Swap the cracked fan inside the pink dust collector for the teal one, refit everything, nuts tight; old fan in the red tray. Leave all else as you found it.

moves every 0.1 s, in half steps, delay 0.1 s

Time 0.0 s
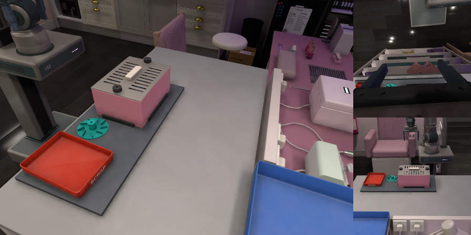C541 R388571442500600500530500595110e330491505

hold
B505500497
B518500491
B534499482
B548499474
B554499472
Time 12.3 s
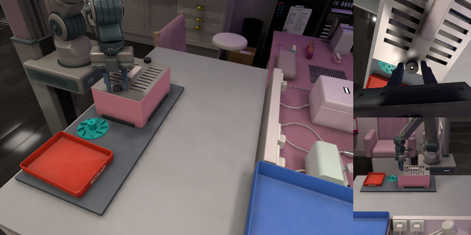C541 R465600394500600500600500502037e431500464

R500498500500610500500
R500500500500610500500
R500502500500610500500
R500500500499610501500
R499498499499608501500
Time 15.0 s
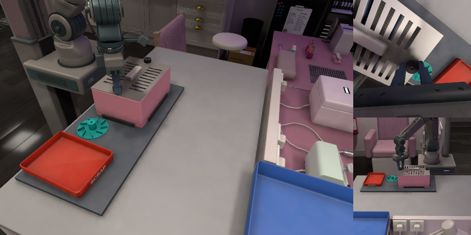C541 R465600394500600499540500408027e439503469

R501500501500390500500
R501500501500390500500
R501500501501390501500
R501500501501390501500
R500500503501390501500
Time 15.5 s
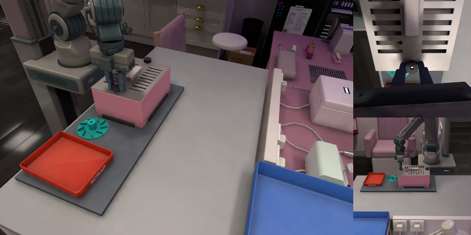C541 R465600394500600499599500483027e433501465

R500500503501390501500
R500500503501390501500
R500500503501390501500
R500500503501390501500
R500500503501390501500
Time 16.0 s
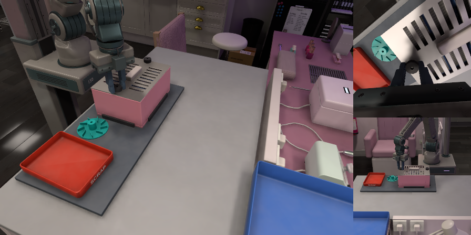C541 R465600394500600499568500573027e428499462

R500500503501390501500
R501500501501390501500
R501500501500390500500
R501500501500390500500
R501500501500390500500
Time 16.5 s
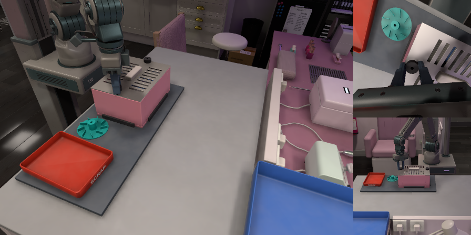C541 R465600394500600500476500597027e424499460

R501500501500390500500
R501500501500390500500
R501500501500390500500
R501500501500390500500
R501500501500390500500
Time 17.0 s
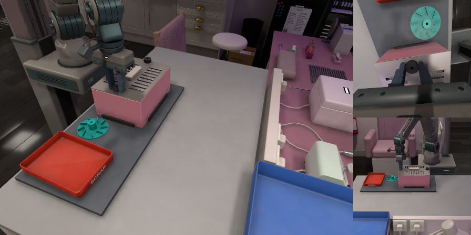C541 R465600394500600500406500534027e420499457

R501500501500390500500
R501500501500398500500
R501500501500434500500
R501500501500474500500
hold
